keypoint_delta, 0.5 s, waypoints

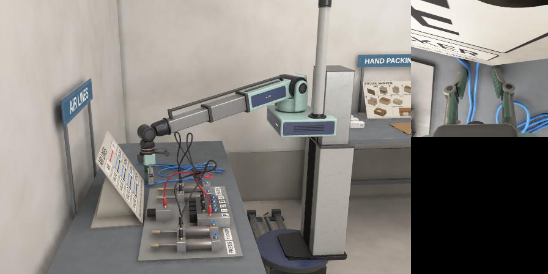R -271 752 1847, 0 100 0, -41 0 91, 45. Base. Camera 1591, 0 28 96, 100 1 0

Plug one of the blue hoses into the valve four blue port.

R504493500500501500500501500 B500500500
